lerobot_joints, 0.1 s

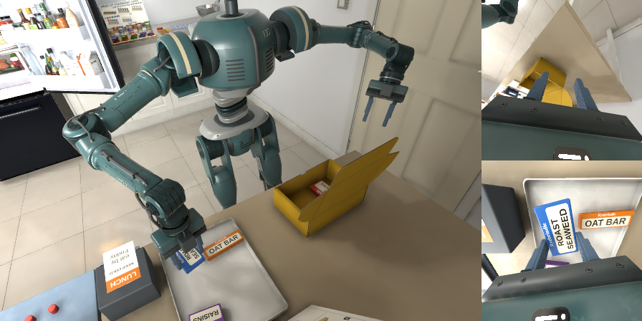R joints 54 69 -64 93 78 -82 13, 442 -418 933, 1 1 -100, -15 99 1, 53. L joints 30 78 -32 115 100 -69 -31, 405 289 1029, 18 -49 -85, 87 48 -9, 51. Torso joints 475. Base. Camera 836 -453 1513, -69 36 -63, 52 85 -8
{"right_j1.pos": 54.0, "right_j2.pos": 69.4, "right_j3.pos": -63.9, "right_j4.pos": 93.4, "right_j5.pos": 77.7, "right_j6.pos": -82.1, "right_j7.pos": 13.2, "right_grip.pos": 48, "left_j1.pos": 30.4, "left_j2.pos": 77.9, "left_j3.pos": -32.3, "left_j4.pos": 115.5, "left_j5.pos": 100.2, "left_j6.pos": -69.1, "left_j7.pos": -31.2, "left_grip.pos": 46, "t1.pos": 474.9, "forward.pos": 0.0, "left.pos": 0.0, "turn_left.pos": 0.0}

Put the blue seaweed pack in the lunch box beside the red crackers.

{"right_j1.pos": 57.1, "right_j2.pos": 68.0, "right_j3.pos": -62.3, "right_j4.pos": 99.3, "right_j5.pos": 77.9, "right_j6.pos": -87.9, "right_j7.pos": 20.7, "right_grip.pos": 44, "left_j1.pos": 30.4, "left_j2.pos": 78.0, "left_j3.pos": -32.3, "left_j4.pos": 115.5, "left_j5.pos": 100.3, "left_j6.pos": -69.1, "left_j7.pos": -31.2, "left_grip.pos": 46, "t1.pos": 474.8, "forward.pos": -0.1, "left.pos": 0.0, "turn_left.pos": 0.0}
